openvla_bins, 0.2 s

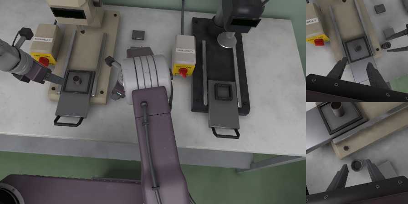R -148 -45 893, -37 26 89, 31 -87 38, 51. L -341 -89 745, 14 12 98, 83 53 -19, 56. Camera 865, 4 -39 -92

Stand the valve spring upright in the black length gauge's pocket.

124 130 137 127 128 128 119 128 128 128 128 128 128 131
